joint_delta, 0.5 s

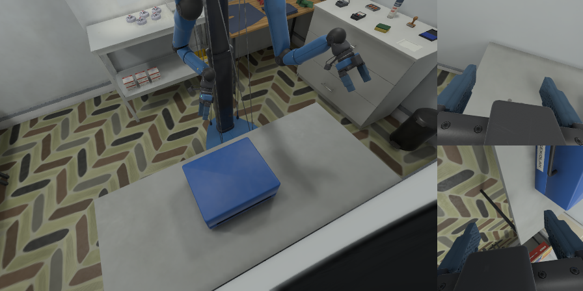R joints -6 -46 138 -34 -71 -68, 258 -314 978, 43 -48 -77, 86 -5 51, 94. L joints 10 18 118 3 -82 -3, 649 299 1199, 82 8 -57, 10 -100 0, 94. Torso joints 789. Base. Camera 1012 -533 1823, -52 20 -83, 46 88 -8

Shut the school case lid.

R500499500500501501500 L500499501500499500500 B500500500
